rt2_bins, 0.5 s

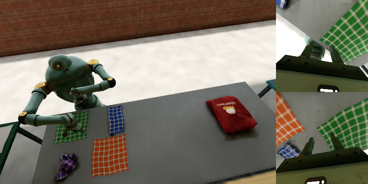R 565 -164 917, 1 -1 -100, -70 -71 0, 55. L 367 -27 921, 0 0 -100, 1 -100 0, 55. Base. Camera 1221 -3 1955, -52 35 -78, 60 80 -4

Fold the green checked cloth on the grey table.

0 107 95 111 128 128 152 127 104 88 111 128 128 84 128 128 128 128
